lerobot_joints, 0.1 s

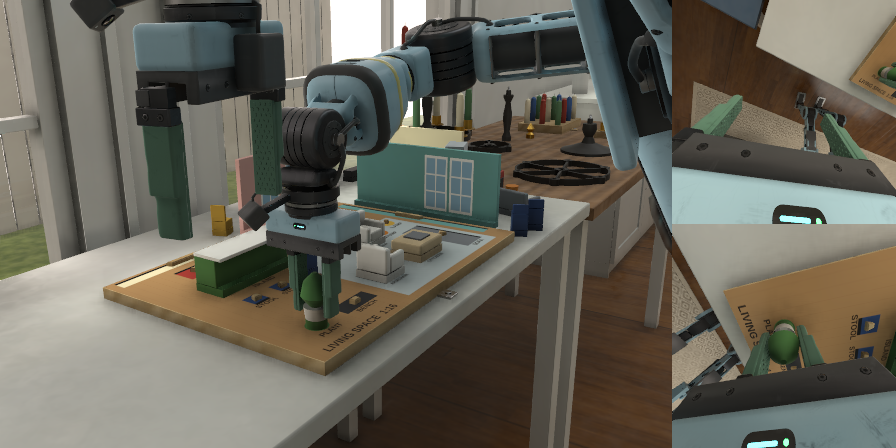R joints 112 -1 -103 79 -91 77 2, 466 77 49, -1 1 -100, 98 -20 -1, 36. L joints 8 113 29 122 113 -86 40, 385 376 269, 0 1 -100, 0 -100 -1, 110. Torso joints 410. Base. Camera 119 770 393, 40 -87 -30, -91 -41 -3
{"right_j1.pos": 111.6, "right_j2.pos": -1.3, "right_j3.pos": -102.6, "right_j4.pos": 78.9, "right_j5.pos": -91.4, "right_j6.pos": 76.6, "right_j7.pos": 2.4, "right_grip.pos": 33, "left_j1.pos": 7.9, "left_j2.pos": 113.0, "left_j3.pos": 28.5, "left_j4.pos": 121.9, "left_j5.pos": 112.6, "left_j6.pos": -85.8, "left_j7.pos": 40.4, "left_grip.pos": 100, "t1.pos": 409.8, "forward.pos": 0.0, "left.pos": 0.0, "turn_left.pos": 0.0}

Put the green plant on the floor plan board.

{"right_j1.pos": 111.6, "right_j2.pos": -1.3, "right_j3.pos": -102.7, "right_j4.pos": 78.9, "right_j5.pos": -91.4, "right_j6.pos": 76.5, "right_j7.pos": 2.4, "right_grip.pos": 45, "left_j1.pos": 7.9, "left_j2.pos": 113.0, "left_j3.pos": 28.6, "left_j4.pos": 121.9, "left_j5.pos": 112.6, "left_j6.pos": -85.8, "left_j7.pos": 40.4, "left_grip.pos": 100, "t1.pos": 409.8, "forward.pos": 0.0, "left.pos": -0.1, "turn_left.pos": 0.0}
